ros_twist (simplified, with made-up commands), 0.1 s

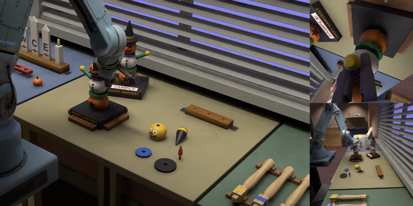R 475 -31 137, 37 29 -88, -87 -24 -44, 11. Camera -616 -949 817, 73 50 -46, 58 -81 5

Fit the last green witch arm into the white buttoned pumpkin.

twist: {linear: {x: -0.001, y: 0.003, z: -0.005}, angular: {x: 0.00, y: 0.00, z: 0.00}}
gripper: {position: 0.000}
